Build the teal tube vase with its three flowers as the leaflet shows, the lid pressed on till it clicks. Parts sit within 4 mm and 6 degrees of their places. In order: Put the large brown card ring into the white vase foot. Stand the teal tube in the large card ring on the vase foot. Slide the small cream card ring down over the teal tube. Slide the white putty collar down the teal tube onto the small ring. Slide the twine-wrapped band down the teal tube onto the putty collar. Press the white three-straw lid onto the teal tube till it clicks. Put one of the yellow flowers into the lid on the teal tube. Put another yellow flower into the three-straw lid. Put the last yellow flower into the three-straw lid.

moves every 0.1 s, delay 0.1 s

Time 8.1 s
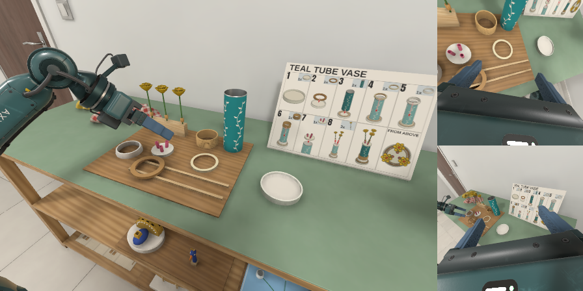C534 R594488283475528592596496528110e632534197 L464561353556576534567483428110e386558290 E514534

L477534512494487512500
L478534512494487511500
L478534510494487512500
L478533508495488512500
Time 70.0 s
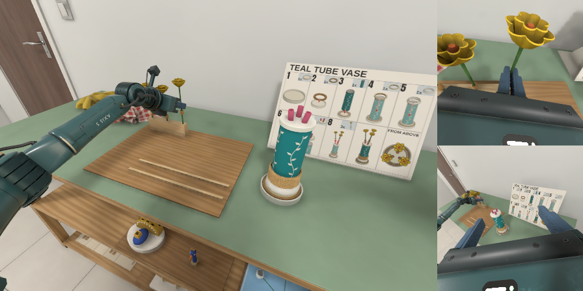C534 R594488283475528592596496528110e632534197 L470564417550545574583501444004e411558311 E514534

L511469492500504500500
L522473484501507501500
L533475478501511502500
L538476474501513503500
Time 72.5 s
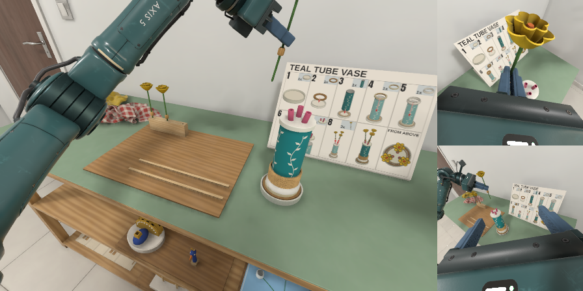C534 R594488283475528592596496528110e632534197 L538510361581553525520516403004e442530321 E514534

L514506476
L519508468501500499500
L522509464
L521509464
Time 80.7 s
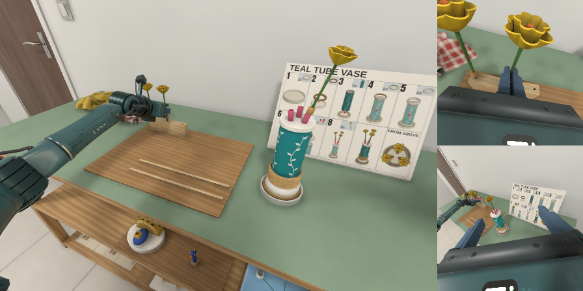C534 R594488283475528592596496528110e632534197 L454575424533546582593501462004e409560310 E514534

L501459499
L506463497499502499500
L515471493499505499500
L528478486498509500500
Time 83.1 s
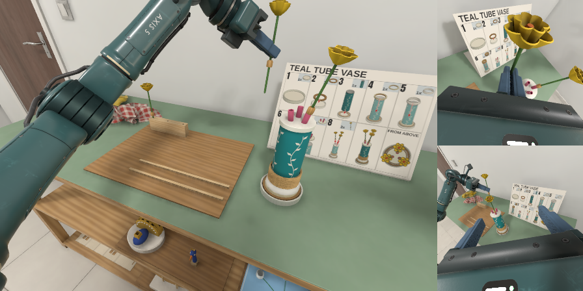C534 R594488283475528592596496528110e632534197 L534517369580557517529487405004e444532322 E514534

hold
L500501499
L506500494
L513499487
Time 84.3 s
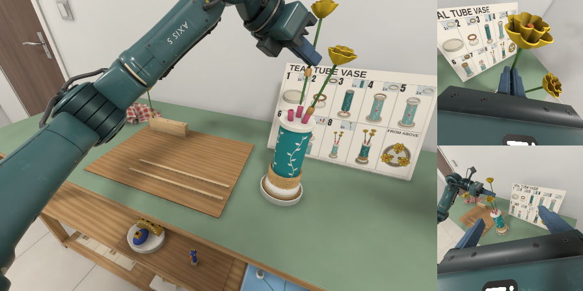C534 R594488283475528592596496528110e632534197 L550519352582555518529488405004e449535322 E514534

L499506499
hold
hold
hold
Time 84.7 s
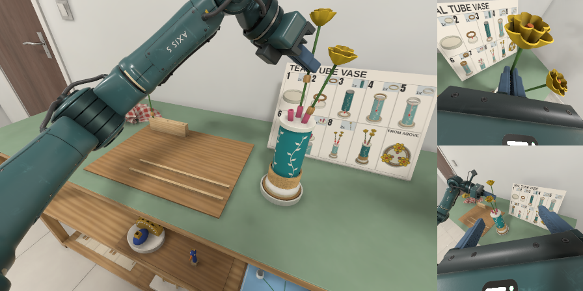C534 R594488283475528592596496528110e632534197 L550521352582555518529487405004e448536322 E514534

L500508499
L499517497
L499523496
L499525496
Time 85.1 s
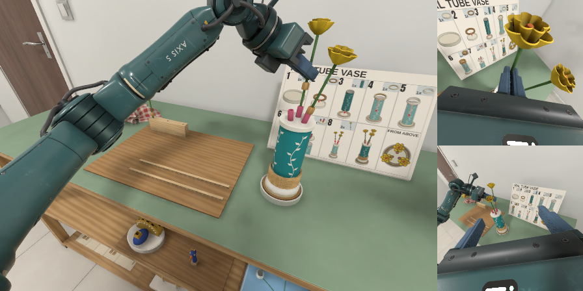C534 R594488283475528592596496528110e632534197 L550527351582555518529487405004e446540322 E514534

L499521497
L499513498
L499507499
hold
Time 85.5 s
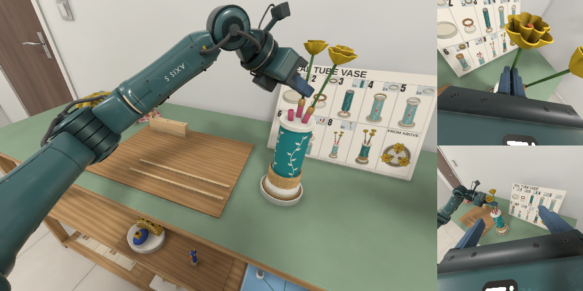C534 R594488283475528592596496528110e632534197 L549534350582555518529488405004e443544322 E514534

hold
L500501500500500501515
hold
L501501500
hold
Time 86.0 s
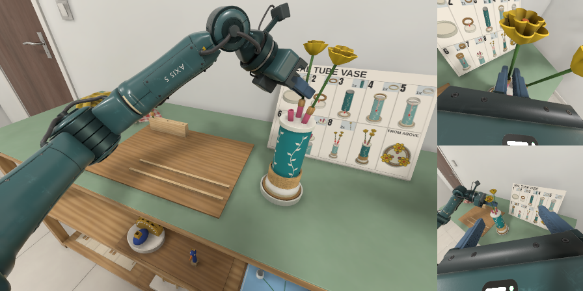C534 R594488283475528592596496528110e632534197 L549534350581555518529488405019e443544322 E514534

L499500500
L492499498
L483498495
L472497492
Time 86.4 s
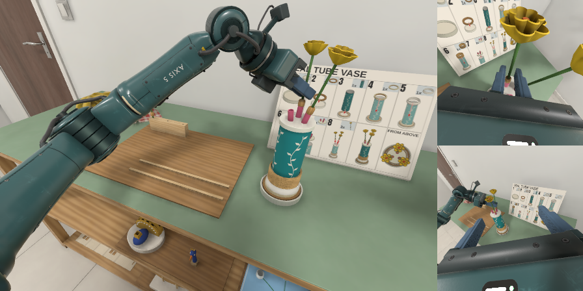C534 R594488283475528592596496528110e632534197 L547534349581555518529488405019e440544322 E514534

L464498492500500500512
L463502502500497500500
L465506515501493500500
L464511526501490500500
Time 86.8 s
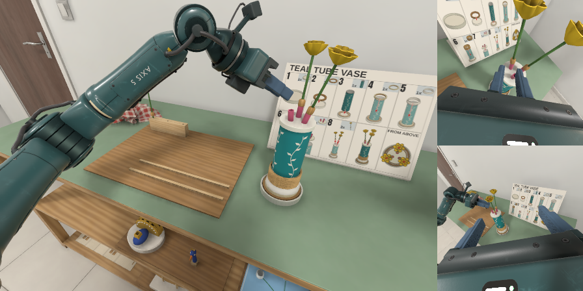C534 R594488283474528592596496528110e632534197 L532534349581555521533488406031e427547319 E514534

L461513532501489500500
L459515535502488501500
L459515534502487501500
L459516534502487501500
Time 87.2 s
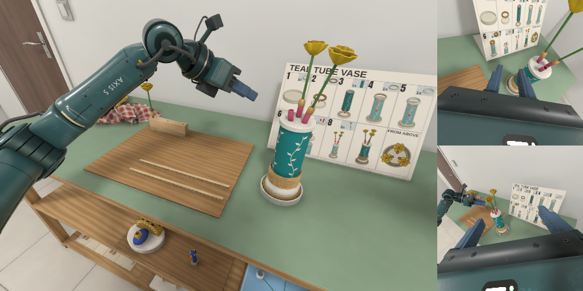C534 R594488283474528592596496528110e632534197 L516540363576555536548491413031e415550315 E514534

L459516533502487501500
L459516532502487501500
L458516533502487500500
L458516532502488500500
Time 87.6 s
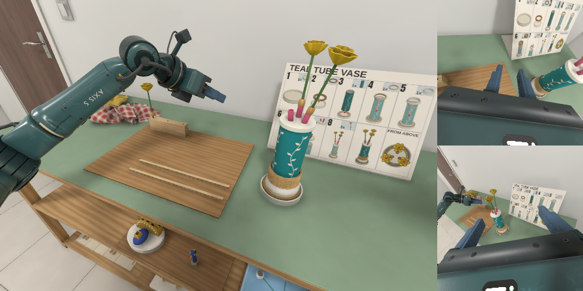C534 R594488283474528592596496528110e632534197 L498547377567554552564493424031e406553310 E514534

L458517532502487501500
L458517531502487501500
L458517530502487501500
L456517530502487501500
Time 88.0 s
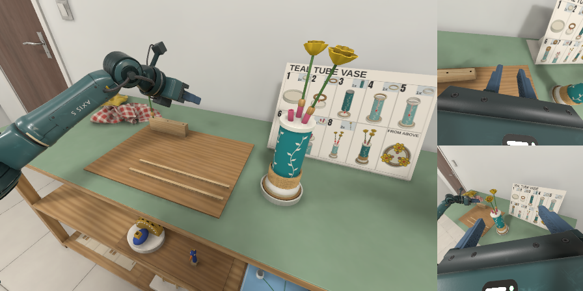C534 R594488283475528592596496528110e632534197 L479554391555553565578496437031e400555306 E514534

L456516529502487501500
L456516528502487500500
L456516529503487500500
L455516528502487501500
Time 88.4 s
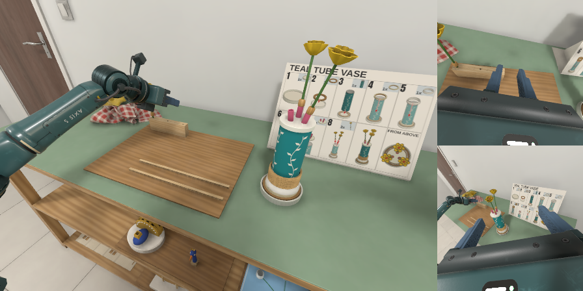C534 R594488283475528592596496528110e632534197 L460561405541551576588498453031e398557303 E514534

L456515527502488501500
L458515525502488501500
L461514522502489501500
L471510517502492500500
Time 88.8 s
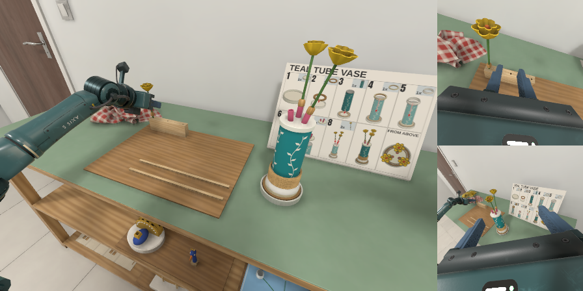C534 R594488283475528592596496528110e632534197 L442568416527549583595500470031e399558303 E514534

L481506511501494500500
L491503505
hold
hold
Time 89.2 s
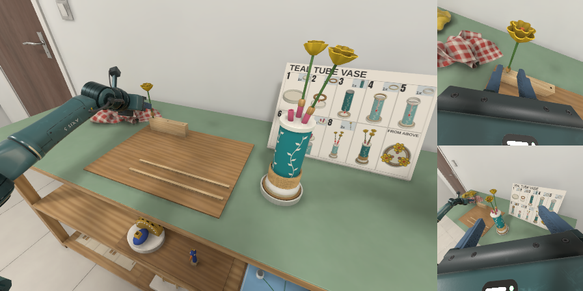C534 R594488283475528592596496528110e632534197 L435570420521548585597500476031e399558304 E514534

hold
L502505507501500500500
L504511514
L506514518501500500500
L506513519
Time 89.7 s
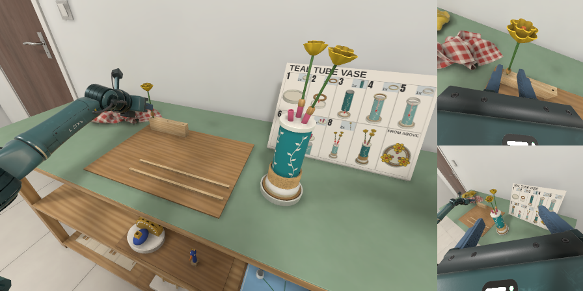C534 R594488283475528592596496528110e632534197 L436573425521547586597500476031e404560307 E514534

L505509517501500500500
L504505514
L502502508
hold
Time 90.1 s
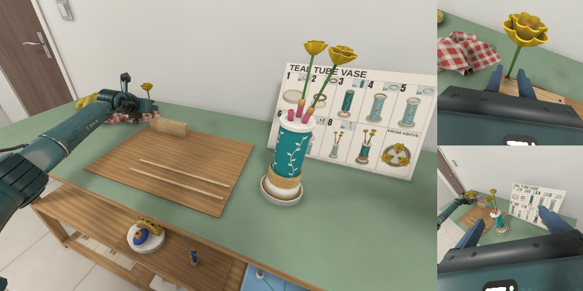C534 R594488283475528592596496528110e632534197 L438576432521546586597500476031e411560311 E514534

hold
L500500500
L500500500500500500469
L500500500
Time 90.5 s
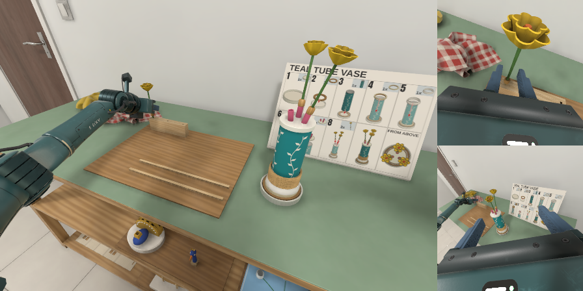C534 R594488283475528592596496528110e632534197 L438577432521546586597500476028e411560311 E514534

hold
hold
hold
hold
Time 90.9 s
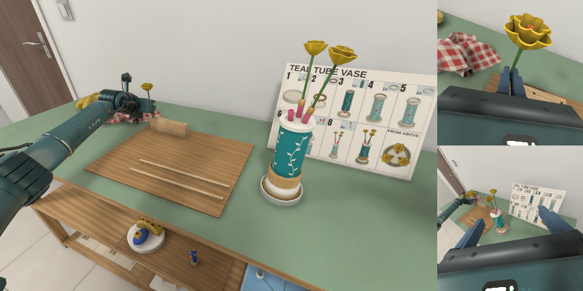C534 R594488283475528592596496528110e632534197 L438577432521546586597500476004e411560311 E514534

hold
hold
L501491500
L501480501
L501466500
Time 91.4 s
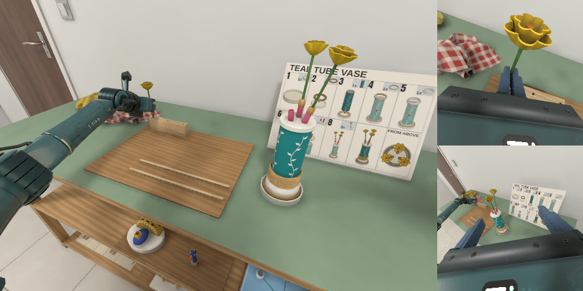C534 R594488283475528592596496528110e632534197 L438573432521546586597500476004e411558311 E514534

L501459500
L507462496500502500500
L516468491500505499500
L527474485501509498500
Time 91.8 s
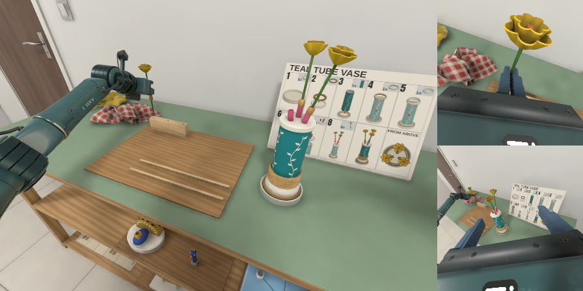C534 R594488283475528592596496528110e632534197 L441557430524546586596500473004e411552312 E514534

L538477478501512498500
L544478474501513498500e492497496
L545479472501514498500
L544479471501514498500
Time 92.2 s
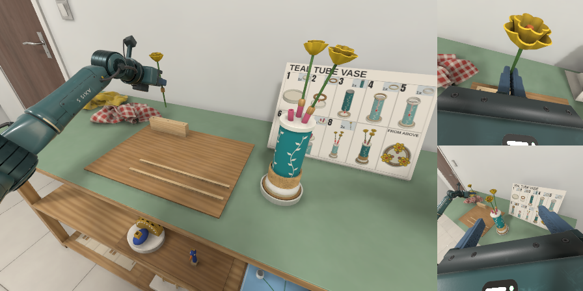C534 R594488283475528592596496528110e632534197 L459547419541543580590499456004e407551311 E514534

L544480470501514497500
L544480469501514497500
L543480468501514498500
L542480468501513498500
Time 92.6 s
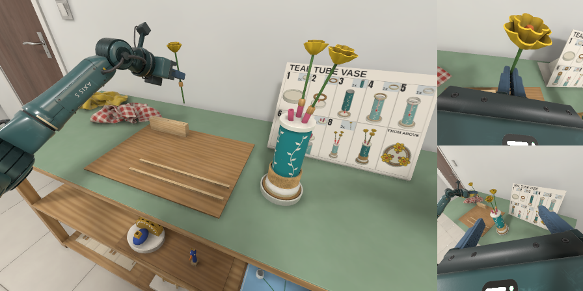C534 R594488283475528592596496528110e632534197 L478538405558540571578497438004e408550311 E514534

L543481467501513498500
L543481466501514498500
L542480465501514498500
L540480466501513498500
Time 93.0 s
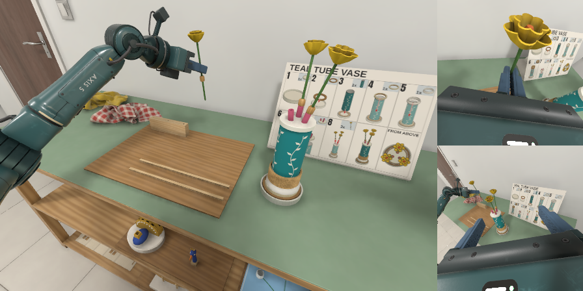C534 R594488283475528592596496528110e632534197 L496529390572538559564496424004e411549313 E514534

L541480465501513498500
L542480465501513497500
L540480466501513498500
L537481467501512498500
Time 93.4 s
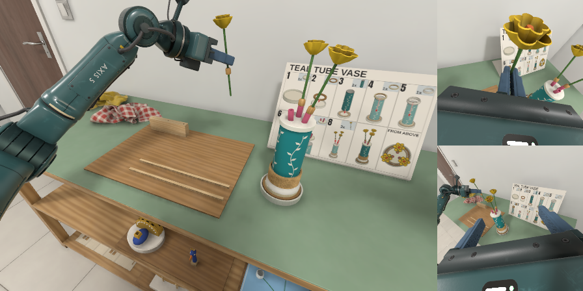C534 R594488283475528592596496528110e632534197 L514521374583535544548496413004e418547317 E514534

L534482469501511498500
L526487477500508499500
L517491485500506499500
L508495492
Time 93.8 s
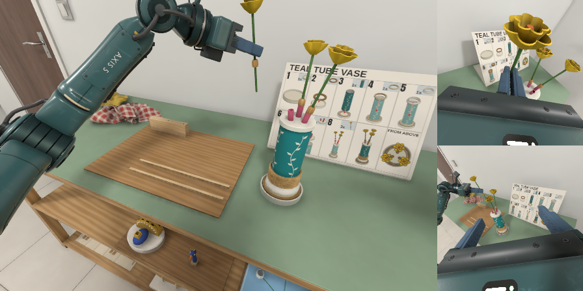C534 R594488283475528593596496528110e632534197 L525515363588533533537495407004e425545319 E514534

hold
L500500500
hold
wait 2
L505501493
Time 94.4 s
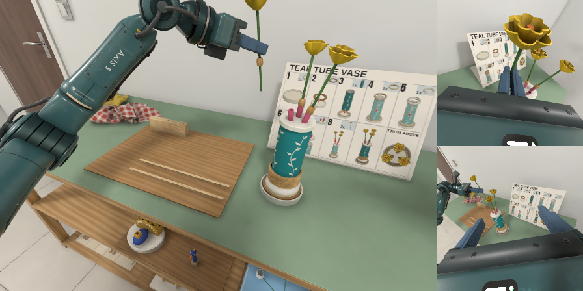C534 R594488283475528592596496528110e632534197 L526514363589532533536495407004e425545319 E514534

L511501483
L517501472501500500500
L521501464
L521502466501500499500
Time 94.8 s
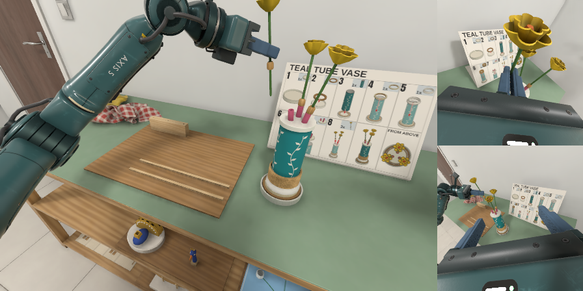C534 R594488283475528592596496528110e632534197 L532515352589532533536496407004e426545319 E514534

L518503472
L511505483
L506507492
L503510497
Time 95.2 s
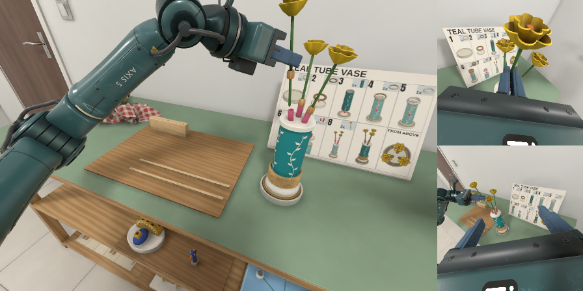C534 R594488283475528592596496528110e632534197 L538517343589531533536496407004e428545320 E514534

L502510499500500500500
L501506501
hold
hold
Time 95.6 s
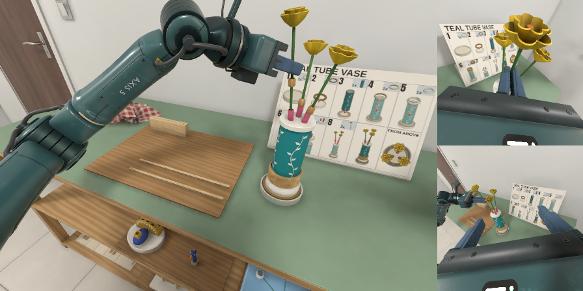C534 R594488283475528592596496528110e632534197 L538520343589531533536496407004e428547320 E514534

hold
L501508500
L503518500
L504524500
L504526500
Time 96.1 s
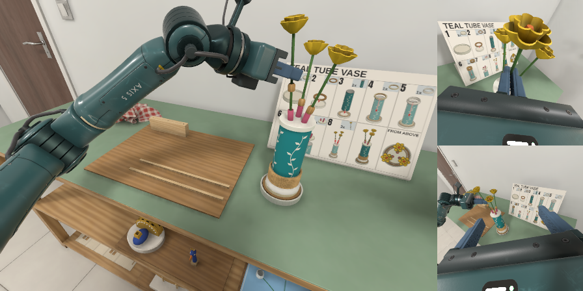C534 R594488283475528592596496528110e632534197 L539525343589531533536496407004e428551319 E514534

L503521500
L502514500
L501506501
hold
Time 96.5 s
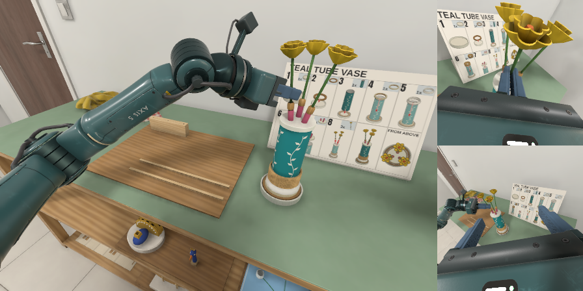C534 R594488283475528592596496528110e632534197 L540532343589530533536496407004e427555318 E514534

L500502500500500500500
hold
hold
L500502501500500501514
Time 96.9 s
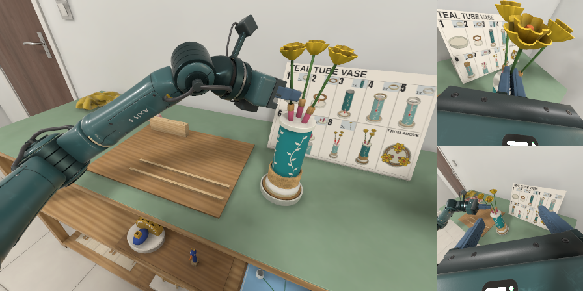C534 R594488283475528593596496528110e632534197 L540532343590530533536496407004e427555318 E514534

hold
L500500501500500500500
hold
L499499499
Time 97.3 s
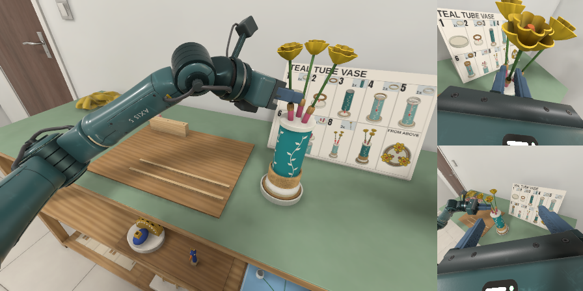C534 R594488283475528592596496528110e632534197 L540533343589530533536497407018e427555318 E514534

L493499497
L484498494
L472497489e472497491
L463495485500500500532
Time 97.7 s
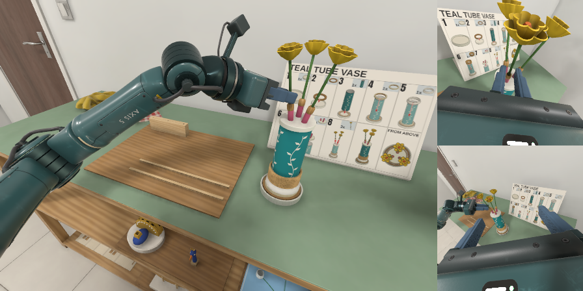C534 R594488283474528592596496528110e632534197 L533532341589530533536497407018e420555316 E514534

L457493483
L456491482
L458490483
L462491484
